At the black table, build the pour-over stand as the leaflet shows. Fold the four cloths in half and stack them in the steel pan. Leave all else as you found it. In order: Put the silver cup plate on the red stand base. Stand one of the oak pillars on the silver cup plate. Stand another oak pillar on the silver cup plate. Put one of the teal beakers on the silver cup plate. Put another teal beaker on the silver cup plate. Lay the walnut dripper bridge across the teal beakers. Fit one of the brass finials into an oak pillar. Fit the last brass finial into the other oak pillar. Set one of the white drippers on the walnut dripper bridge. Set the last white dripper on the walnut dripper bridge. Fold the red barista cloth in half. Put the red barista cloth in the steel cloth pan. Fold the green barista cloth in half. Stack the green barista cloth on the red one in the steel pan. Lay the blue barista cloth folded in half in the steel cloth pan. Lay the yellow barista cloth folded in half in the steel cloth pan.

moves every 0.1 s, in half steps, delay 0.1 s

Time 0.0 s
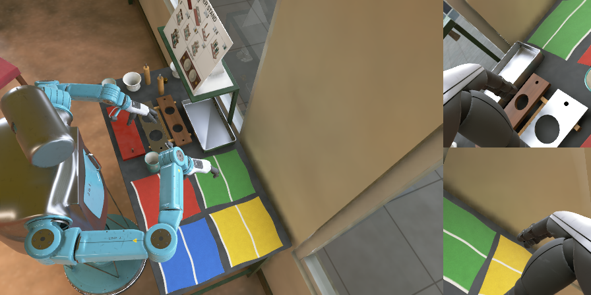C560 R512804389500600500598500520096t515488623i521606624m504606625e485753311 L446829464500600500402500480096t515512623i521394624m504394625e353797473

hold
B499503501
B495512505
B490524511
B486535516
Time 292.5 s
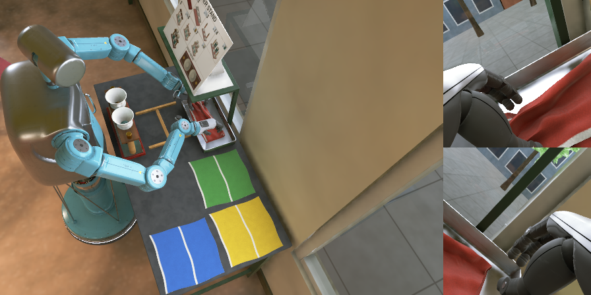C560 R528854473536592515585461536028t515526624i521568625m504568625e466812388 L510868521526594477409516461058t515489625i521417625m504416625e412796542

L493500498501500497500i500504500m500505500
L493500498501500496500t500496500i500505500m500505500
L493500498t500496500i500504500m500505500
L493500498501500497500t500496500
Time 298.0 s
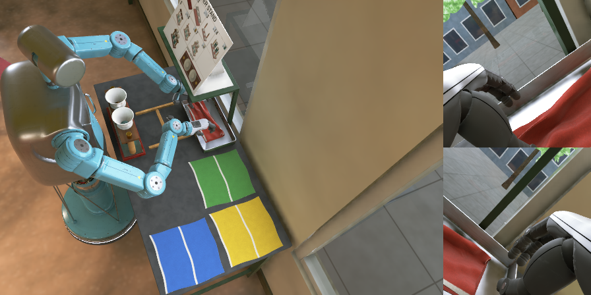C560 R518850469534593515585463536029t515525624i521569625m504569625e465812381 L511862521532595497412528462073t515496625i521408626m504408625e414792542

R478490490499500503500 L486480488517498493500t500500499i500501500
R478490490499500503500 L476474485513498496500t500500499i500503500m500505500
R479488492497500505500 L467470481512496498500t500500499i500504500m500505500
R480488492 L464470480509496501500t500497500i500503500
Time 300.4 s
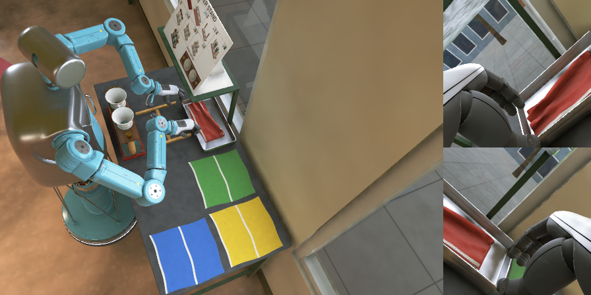C560 R501840458524597510589474538029t515525624i521569625m504569625e466811371 L481840503524596510411526462040t515480625i521426625m505426625e409782550

B498454500
B498447500
B497441501
B497437501
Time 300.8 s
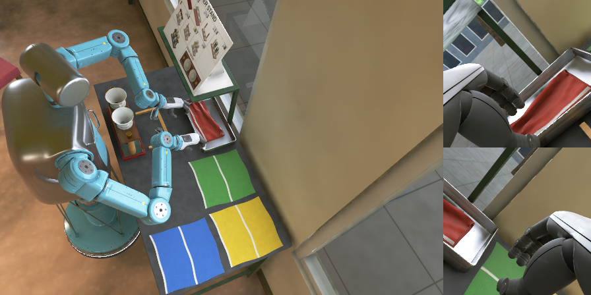C560 R508840438524597510589474538029t515525624i521569625m504569625e472811354 L489840483524596510411526462040t515480625i521426625m505426625e416782532

B497435500
B497436500
B497440500
B498445501
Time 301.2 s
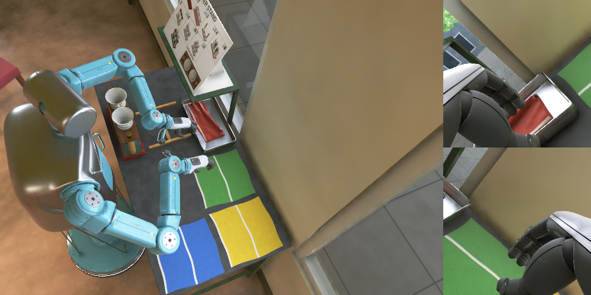C560 R518840412524597510589474538029t515525624i521569625m504569625e482811327 L499840457524596510411526462040t515480625i521426625m505426625e425782506

B498452500
B498462500
B499472500
B500484500
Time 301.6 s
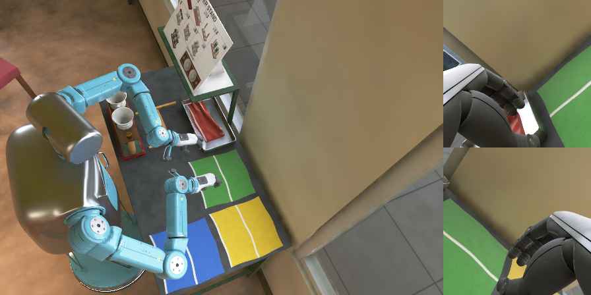C560 R525840393524597511589474538029t515525624i521569625m504569625e490811307 L506840438524596511411526462040t515480625i521426625m505426625e433782486

hold
hold
hold
hold
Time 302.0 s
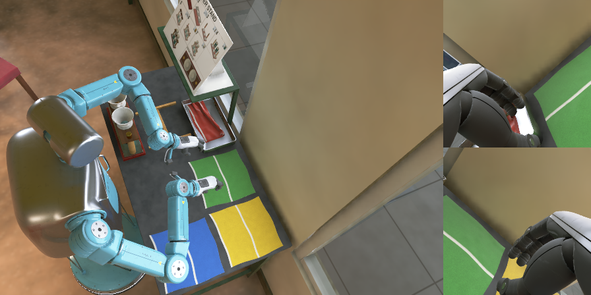C560 R525840392524597510589474538029t515525624i521569625m504569625e491811304 L506840436524596510411526462040t515480625i521426625m505426625e434782482

hold
hold
hold
R509508501499500503500 L509506503499500503500t500495500i500504500m500504500
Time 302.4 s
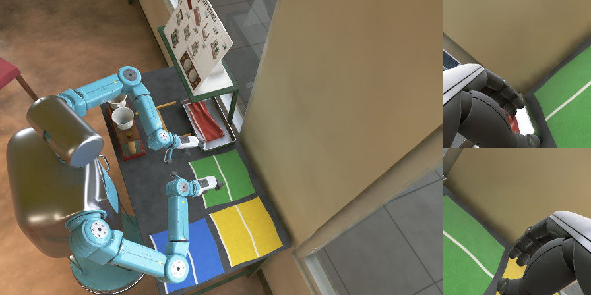C560 R526840391524597510589474538029t515525624i521569625m504569625e491811304 L506840436524596510411526462040t515480625i521426625m505426625e434782482

R518516505t500506499i499497499m500498499 L519514507t500494500i500505500m500505500
R528522508497500505500t500500501i500499500m500499500 L528522508497500505500i500505500m500505500
R533526510496500508500t500506499i500496500m500498500 L535528510496500508500t500496499m500502499
R537532511497500509500t500498501i500501501m500500501 L540532514496500508500t501488497i500508498m500504498
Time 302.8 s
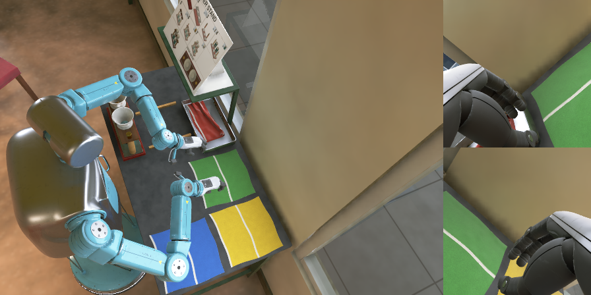C560 R530843392521597509589477538026t515527624i521568625m504568625e491811305 L511843437521597509411523462029t515475624i521431625m505431625e435783481

R539534511497500509500 L542534514496500508500t499500500i500501500m500501500
R542536512496500508500 L544534513497500509500t499503501e520506477
R542536512496500508500 L544534513497500509500e521504474
R542536512497500509500t500499500 L545534515496500508500e522508472
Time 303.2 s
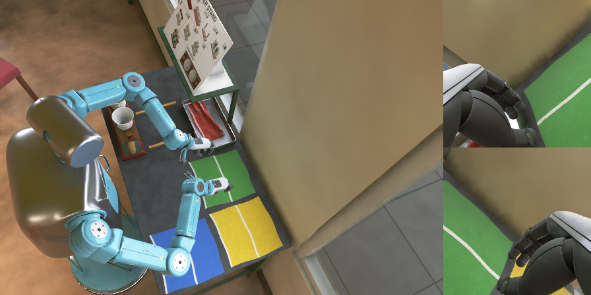C560 R538851395515599506591484539027t515526625i521568626m504568625e492811309 L519851440515599507409516461026t515473624i521433625m505432625e439785477

R542534512499500509500 L543534516496500508500t500501500i500499500
R540536512498500507500 L542536514496500508500
R537538511496502508500 L542536512496500508500
R530542509496500508500 L535542512496500508500
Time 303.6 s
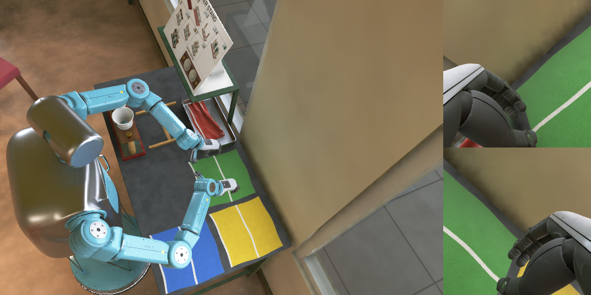C560 R546858397508600504592491539028t515525625i521568626m504568625e493810316 L528858443508600504408509461028t515475624i521432625m505432625e443787471

R523546507497500505500 L525548511497500505500
R514546504499500503500 L514546506499500503500
R507540502499500503500 L509540503499500503500
R503530501 L504530501
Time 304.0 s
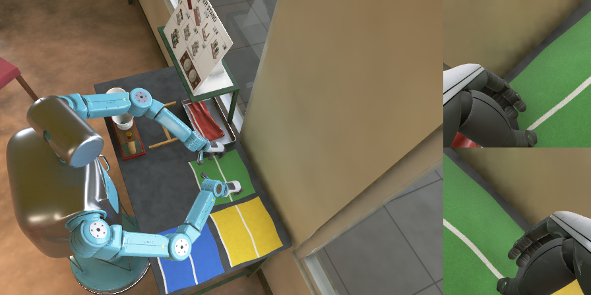C560 R550868398504600502592495539028t515525625i521568626m504568625e493810322 L533868444504600502408505461028t515475624i521432625m505432625e446792463

R500522500 L500522500
R500512500 L501512502
R500504500 L500504500
hold
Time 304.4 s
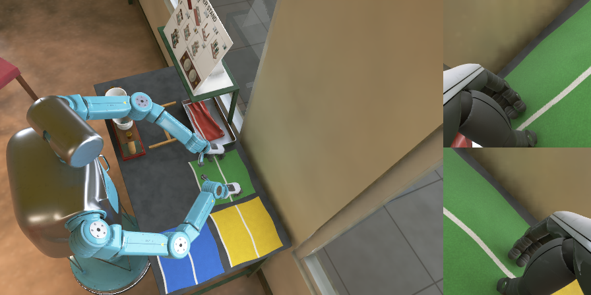C560 R550872398504600501592496539028t515525625i521568626m504568625e492812324 L533872445504600501408504461028t515475624i521432625m505432625e446795460

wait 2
R500502500 L500502500
R500504500 L500504500
R500506500 L500506500
R500506500
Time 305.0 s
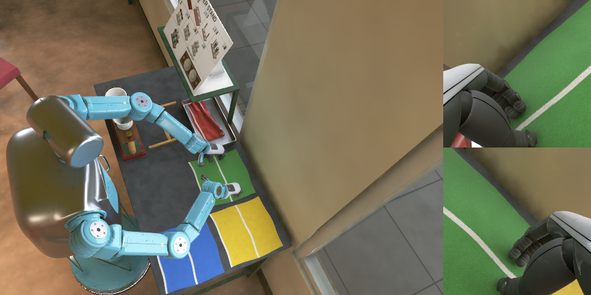C560 R550872398504600501592496539028t515525625i521568626m504568625e491812324 L533872445504600502408504461028t515475624i521432625m505432625e446795460

R500508500 L500506500
hold
hold
Lt501501500
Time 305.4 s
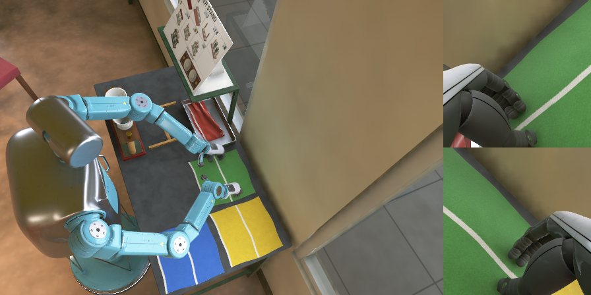C560 R550872398504600501592496539028t514525624i521568626m504568625e491812325 L533872445504600501408504461028t515474624i521432625m505432625e446795459

Rt501500500
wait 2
L500506500501500502500t501501501
R502506499501500502500 L500506500499502504500
R502506499499500504500t502500500 L502506499497502505500
hold
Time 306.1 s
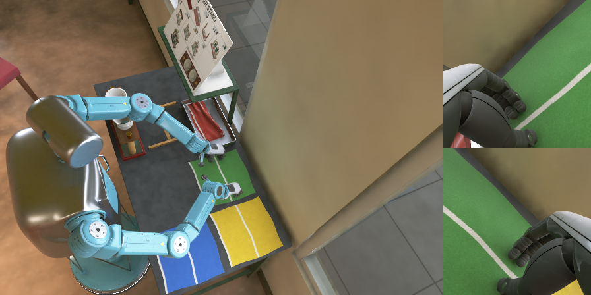C560 R550872398503600501592497539028t515525624i521568626m504568625e491812325 L533872445502600501408502461027t515474624i521432625m505432625e447795459

R500506500
R500508500
hold
L500508500
Lt502502500
hold
Rt502501501
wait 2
L500508500501500502500m499499500
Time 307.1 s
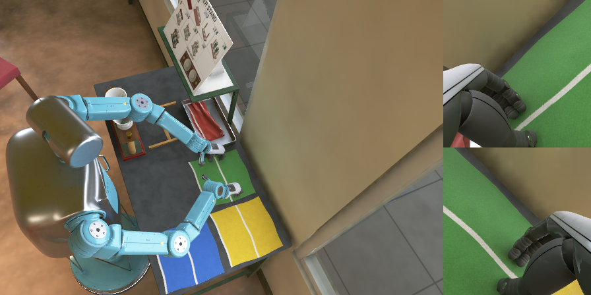C560 R550872398502600501592498539028t515525625i521568626m504568625e492811325 L533872445501600500408501461028t515475624i521432625m505432625e447795458

R500508500499502503500t503501500 L500508500499498504500
R502508499497502505500 L500508500498498507500
hold
R500506500 Lm500499501
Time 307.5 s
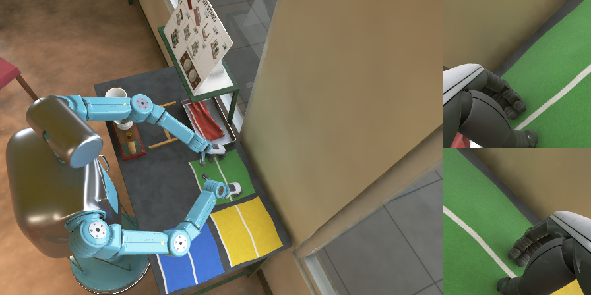C560 R550872398500600500592500539028t515525625i521568626m504568625e492811326 L533872445499600500408499461028t516475624i521432625m504432625e448795457

Rt502501499 L498508501t499500500
Lt499499500
hold
Rm500501500
R500506500t501500500 Lm500498501
hold
Rt500499500 Li501499501
L498508501499500503500
R498508501
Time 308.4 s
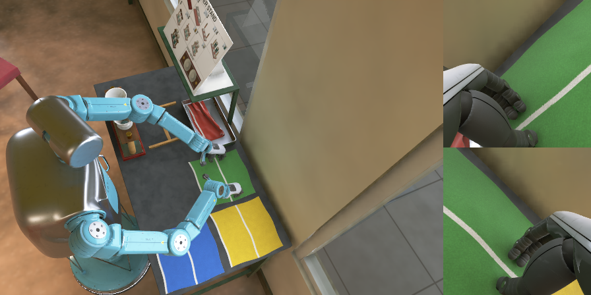C560 R551873398500600500592500539027t516526624i521568625m504568625e492811326 L534872445499600500408499461028t516475624i521432625m504432625e448795457

R498508501500498500500t499503501i500495500m500496501 L498508501t500495500i500505500m500504500
Rm500496500 Li500506500m500505500
R500510500500500500500t499504500i500494500m500495500 L497508499500500500500t500495500i500506500m500505500
R499510498t500506500i500494500m500494500 Lt499495500i500502499m500505500
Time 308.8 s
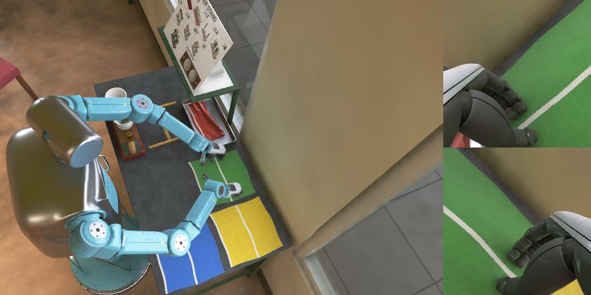C560 R550872398500600500592499540024t516526625i521565626m504566626e492811326 L534872445499600499408498461022t516471624i521434626m504435625e448795457

R499510498501500497500t500502500i500494500m500495500 Lm500505500
Ri500494500m500495500 L497508499500500500500t500496500m500505500
R501510497i500494500m500494500 Lt500495500m500505500
R501510497499500498500i500494500m500495500 Li500501500m500503500
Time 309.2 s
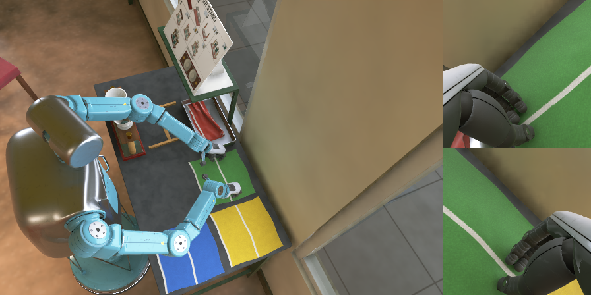C560 R550872399501600501592498539017t515527625i521558626m504559625e492811326 L534872445500600500408500460015t515467625i521434625m504440626e448795458

R501508496i500494500m500494500 L496508499501500502500t500495500m500501499
Rt500502499i500493499m500494500 L496510499t500495500i500499500m500500499
Ri500494498m500494499 Lt500495500
R501508497m500494500 L497508499500500500500t500494500
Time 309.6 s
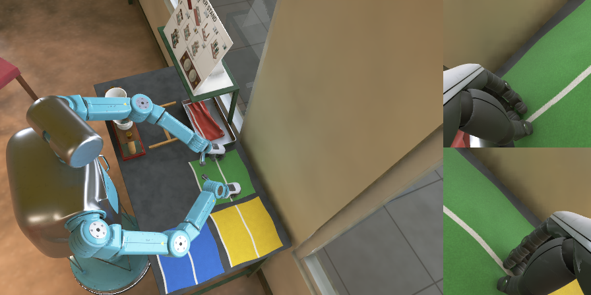C560 R550872398502600501592498540010t515527625i521551626m504552626e492811325 L534872445500600500408500461009t515462625i521435625m504440625e447795458

Rt501513497i499494498m500498498 Lt500493499
Rt502523493i499489495m500496496
Rt503531489i498484492m501494495 Lt501493498i500502500m500501500
Rt503525490m501494497 Lt503484493i499509497m500505498
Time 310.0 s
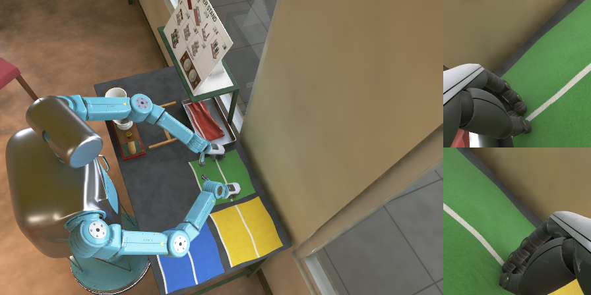C560 R550873398502600501592498540000t515534623i521544623m504547623e491812325 L533872444500600500408500461006t514458625i521434625m504440625e447795458

Rt503522491 Lt504474488i499516495m500508497
Rt504522491i497485492m500495498 Lt504475486i499516494m501508496
Ri497484492m500494498 Lt503482490i499513495
R502500499 L498502501
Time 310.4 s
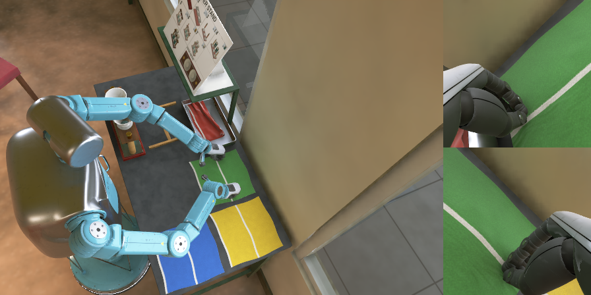C560 R550873398502600501592498540000t514539622i521545624m505545623e491812325 L533873444500600500408500461000t515447621i521440624m504445623e447795458

R502496499t504523490 L498498501t500507504i500500502m500501502
R500494500 L499496503
R500496500 Lt500505503i500502501m499502501
Li500505500m500504500
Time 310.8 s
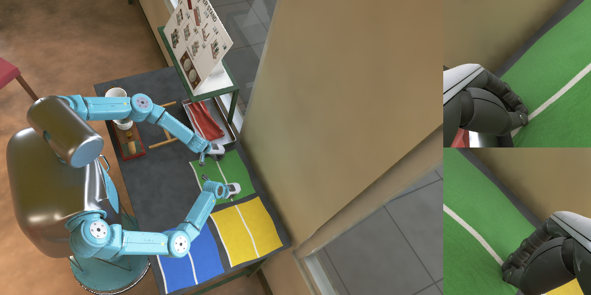C560 R550872398502600501592498539000t515538623i521544624m507544623e492812325 L533872444500600500408500461000t516451623i521439625m505445625e447795459

Li500506499m500505500
Rt503520492i498488494m498496498 Lt499511500i500501500m500495500
Rt502504498i500505500m497510501 Lt500513499i500494499m500490499
Rt500482502i502526503m498528503 Lt500517500i500488500m500483500
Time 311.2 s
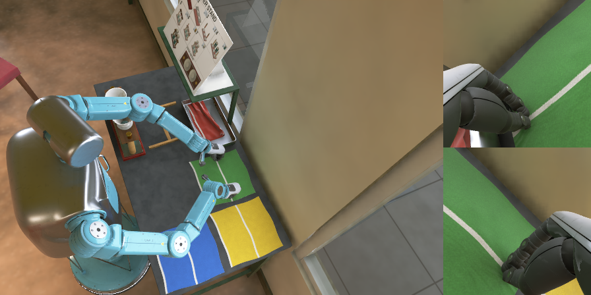C560 R550872398502600501592498539000t514538623i521544624m506544624e492812325 L533872445500600500408500461000t516455625i521442626m504448625e447795459

Rt500472502i503536502m499531503 Lt500522500i500484500m500484500
Rt500475502i500529501m500527501 Lt499522500i500482500m500482500
Ri499515499m500514499 Lt499516500m500486500
Ri498504499 Lt500509500
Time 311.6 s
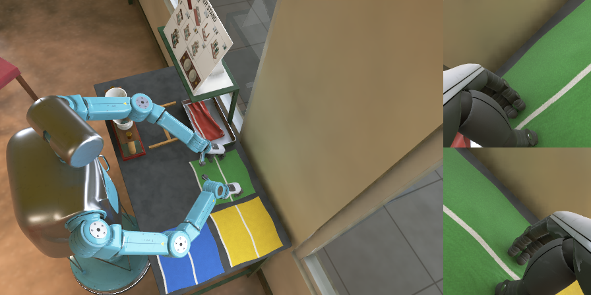C560 R550872398502600501592498539045t514516625i523577626m504575626e492812325 L533872445500600500408500461037t515479625i521426625m504428625e447795459

hold
hold
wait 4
L500498500
R500498500
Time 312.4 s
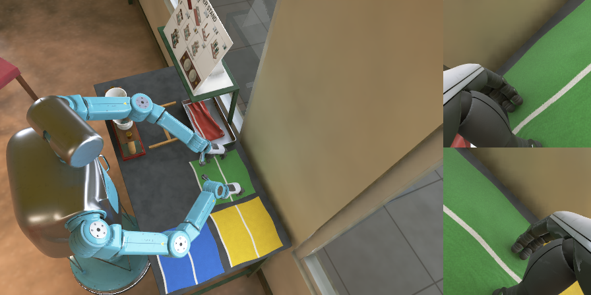C560 R550872398502600501592498540054t515512624i521581626m504581625e492812325 L533872445500600500408500461054t515488625i521419625m504419625e447795459

R501498502 L500498500
L500498500
hold
hold
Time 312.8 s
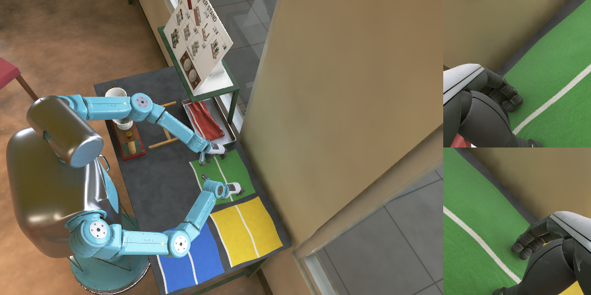C560 R550872398502600501592498540054t515512624i521581626m504581625e492811325 L533872445500600500408500461054t515488625i521419625m504419625e447795459

hold
R500502500 L500502500
R500506500 L500506500
R500508500 L500508500
R500508500 L500508500
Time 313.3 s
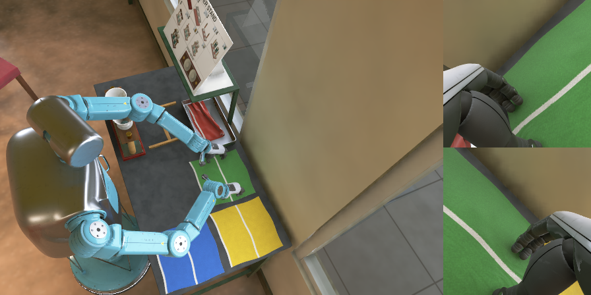C560 R550872399502600501592498540054t514512624i521581626m504581625e492812325 L533872445500600500408500461054t515488625i521419625m504419625e447795459

R499510498t501501500 L500510500
hold
hold
R500510500
Lm500499501
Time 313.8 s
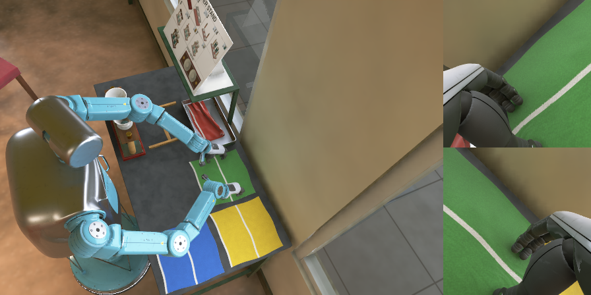C560 R550872398502600501592498540054t514512624i521581626m504581625e491811326 L533872445500600500408500461054t515488625i521419625m504419625e447795458

Rt502501500 Lt500499500
R499510498500502500500
hold
R500510500500500500500
Lm500498501
hold
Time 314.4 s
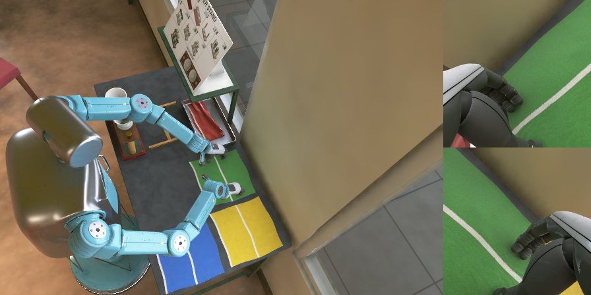C560 R550873398501600501592499539054t515512624i521581626m504581625e492811326 L533872445501600500408501461054t515488624i521419625m504419625e447795458

hold
Rt502501501 L500508500
R500510500498500501500
hold
Rt501503500i500497500m500497500 Lt500496500i500503500m500502501
R503510501t501505500i500495500m500495500 L503508501t500495500i500505500m500505500
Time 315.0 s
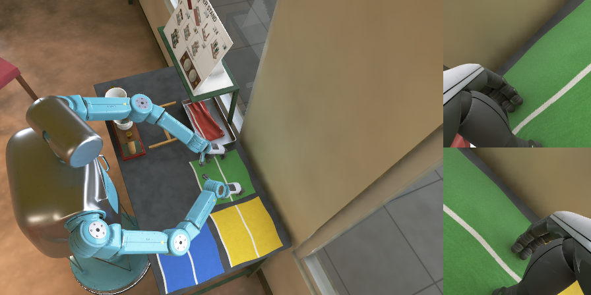C560 R550872398501600500592500539053t515512625i521580626m504581625e492811326 L533872445501600500408501461054t515488624i521419625m504419625e447795458

Rt500505500i500495500 L505508503i500505500
R505510503t501500500i500495500m500495500 L505510503t500495500i500505500m500505500
R507512502i500495500m500495500 L505510503i500505500m500505500
R508510504t501500500i500494500m500495500 L505508503t500499500m500505500
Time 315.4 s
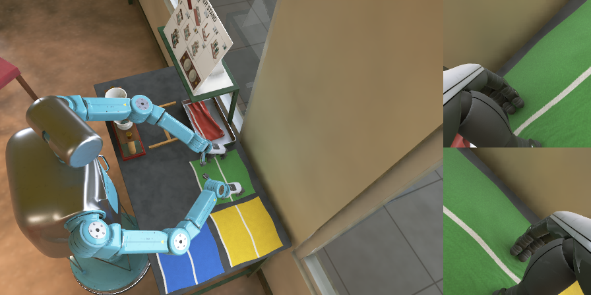C560 R551873399501600500592500539051t514509625i521575626m504576625e492811327 L534872445501600500408501461048t515487625i521425625m504423625e448795457

R507510502t501500500i500494500m500495500 L505510503i500504500m500505500
R507510502i500494500m500495500 L507510502i500504500m500505500
R507510502t501501500i500494500m500495500 L505508503t501499500i500504500m500505500
R507510502i500494500m500495500 L505508503i500504500m500504500
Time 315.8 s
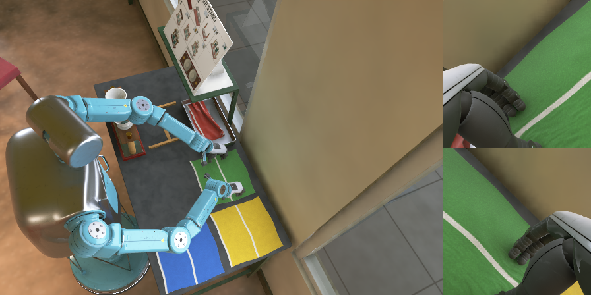C560 R553873399501600500592499539049t515505624i521569626m504570625e492810329 L535872445500600500408501461046t514490625i521430625m504428625e448796456

R505510503i500494500m500495500 L508508504i500504500m500505500
R504512501i500494500m500495500 L508508504i500504500m500504500
R504512501i500493500m500495500 L505510503i500504501m500504501
R504510501i500493500m500495500 L505508503i500504501m500504501
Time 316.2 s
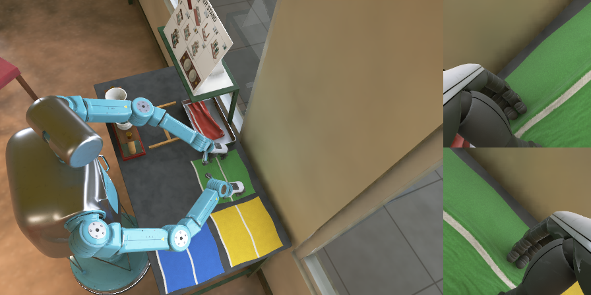C560 R554873400501600500592499539044t515504624i521563626m504564625e492810330 L537872446500600500408500461042t515491625i521435625m504433625e449796454

R504512501i500493499m500495500 L505508503499502503500i500504500m500504500
R504512501i500492499m500495500 L505510503i500506500m500505500
R504512501i500493499m500495500 L505510503i500505500m500505500
R504512501i500498499m500495500 L505508503i500505500m500504500
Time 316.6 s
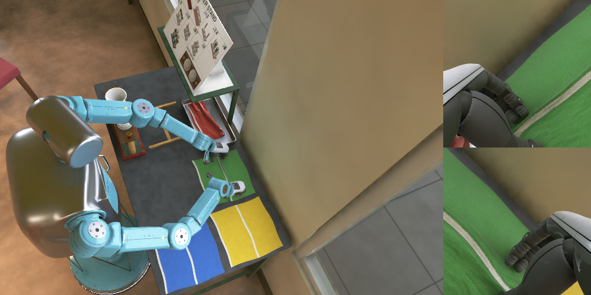C560 R556872401501600500592499539037t515505624i521555626m504558625e492809332 L538872447500600500408500462032t515488625i521443626m504440625e450796452

R503510501m500495500 L505508503i500506500m500505500
R503510501m500495500 L504510501i500505500m500504500
R504510501t500509500i500497499m500498499 L503510501i500505500m500504501
Rt501521499i499489497m500496498 Li500505499m500504501
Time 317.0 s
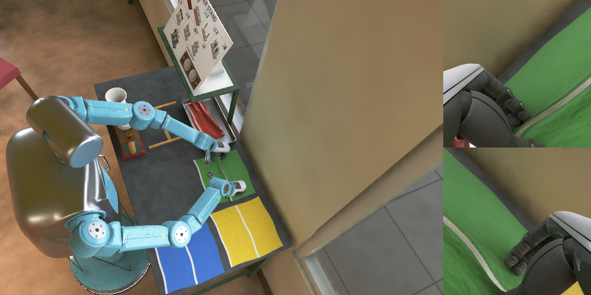C560 R556873401501600500592499539035t515504624i521555625m504553626e492809333 L539872447500600500408500461027t515489625i521449626m504445625e450796450

R500512500t502532496i499482493m501492496 L500508500m500505500
R502510499t502536495i499483493m501490496 Lt500488499i500504499m500502499
Rt503533493i499486494m501490496 L497512499t501476497i499510496m501506497
Rt502524493i499491497m500492498 Lt502467492i498516492m501509495
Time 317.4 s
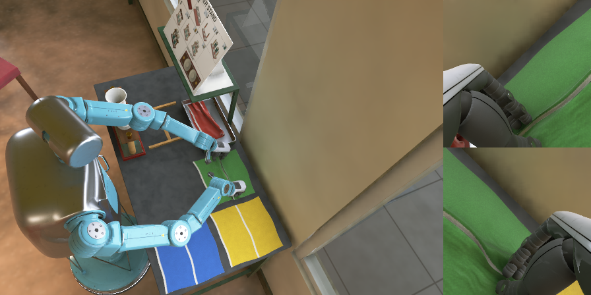C560 R556873401500600500592500539002t515524623i520538619m505545621e492808334 L540872447500600500408500462017t515482624i521454624m504448625e451796448

Rt502523493m500494499 L497508499t502470491i498516491m501511495
Rt503525493 Lt502477492i499510494m501509497
Rt503527492 Lt503479493
Lm500504500
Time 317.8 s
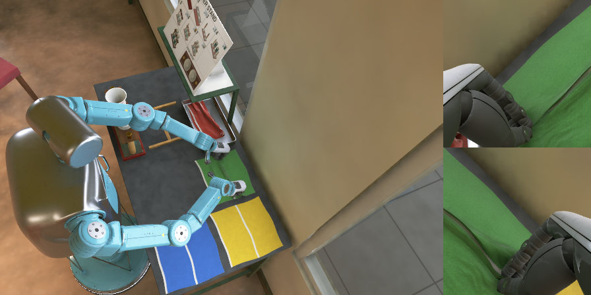C560 R556873401500600500592500539000t515525624i520538621m505539621e492808334 L539873447499600500408499462000t513467622i520461621m506458621e450796449

Rt503528491 Lt504479492
Lm499504499
Lt505478492
R503508497
R503506497 L501502502
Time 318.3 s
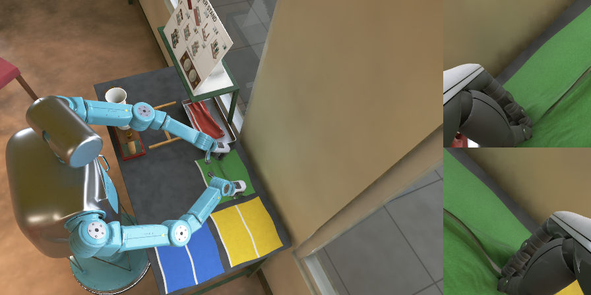C560 R556873401500600500592500539000t515526624i520539621m505540621e492808334 L539873447499600500408499462000t513467622i520460622m505460622e450796449

R501500497 L500498500
R501494497500502500500 L498492501500498500500
R500488500 L497486499t504478491
R498484501 L497484499
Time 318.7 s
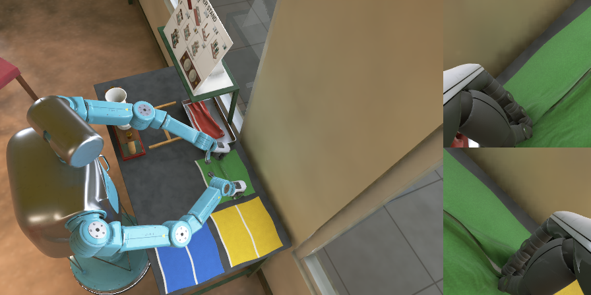C560 R556872401500600500592500539000t515527624i520540622m505540622e492808333 L539872447499600500408499461000t514466623i520459622m506459622e450796450

R498484501 L497484497
R499484498 L497486497
L497490499
R498496501 Li499508495m499499498
